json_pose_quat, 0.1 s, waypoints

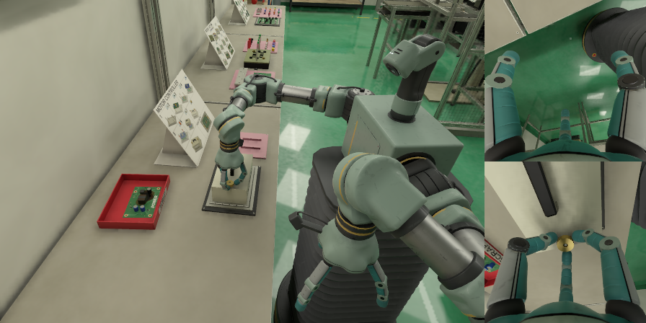R 483 -111 106, 0 0 -100, -56 83 0, 30, tips 0 -23 146, 22 8 146, -18 14 145. L 299 397 311, 0 0 -100, 0 -100 0, 142, tips 0 82 147, 71 -41 147, -71 -41 147. Base. Camera 492 702 823, -5 -79 -61, -100 5 1
{"right": {"position": [0.483, -0.111, 0.106], "rotation": [0.001, -0.292, 0.957, 0.002], "gripper": 0.030, "thumb": [0.000, -0.023, 0.146], "index": [0.022, 0.008, 0.146], "middle": [-0.018, 0.014, 0.145]}, "left": {"position": [0.299, 0.397, 0.311], "rotation": [0.001, 1.000, 0.000, -0.001], "gripper": 0.142, "thumb": [0.000, 0.082, 0.147], "index": [0.071, -0.041, 0.147], "middle": [-0.071, -0.041, 0.147]}, "base": [0.000, 0.000, 0.000]}

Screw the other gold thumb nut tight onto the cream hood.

{"right": {"position": [0.483, -0.111, 0.105], "rotation": [0.001, -0.291, 0.957, 0.002], "gripper": 0.038, "thumb": [0.000, -0.026, 0.146], "index": [0.023, 0.013, 0.147], "middle": [-0.023, 0.014, 0.146]}, "left": {"rotation": [0.001, 1.000, 0.000, 0.000]}}
